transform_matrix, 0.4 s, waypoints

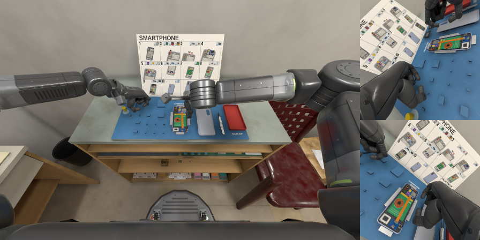R 461 -33 75, 5 3 -100, 100 7 5, 17, tips 17 25 106, 17 69 108, 6 43 74, -10 40 66, -22 39 59. L 495 181 53, 0 0 -100, -71 71 0, 6, tips 18 -32 106, 18 -63 108, 6 -43 74, -10 -40 66, -22 -39 60. Base. Head 0 50. Camera 90 1 493, 61 0 -79, 0 -100 0
right matrix: -0.075 0.996 0.047 0.461 0.997 0.074 0.027 -0.033 0.023 0.049 -0.999 0.075; gripper: 0.017; thumb: 0.017 0.025 0.106; index: 0.017 0.069 0.108; middle: 0.006 0.043 0.074; ring: -0.010 0.040 0.066; little: -0.022 0.039 0.059
left matrix: -0.708 -0.706 0.004 0.495 -0.706 0.708 -0.002 0.181 -0.001 -0.005 -1.000 0.053; gripper: 0.006; thumb: 0.018 -0.032 0.106; index: 0.018 -0.063 0.108; middle: 0.006 -0.043 0.074; ring: -0.010 -0.040 0.066; little: -0.022 -0.039 0.060
base: 0.000 0.000 0.000
head: -0.002 0.874

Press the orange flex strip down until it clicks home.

right matrix: 0.074 0.997 0.017 0.456 0.997 -0.074 -0.003 -0.013 -0.001 0.017 -1.000 0.050; gripper: 0.016; thumb: 0.016 0.024 0.106; little: -0.021 0.039 0.060
left index: 0.018 -0.062 0.108; ring: -0.010 -0.040 0.065; little: -0.021 -0.039 0.060
head: -0.004 0.872
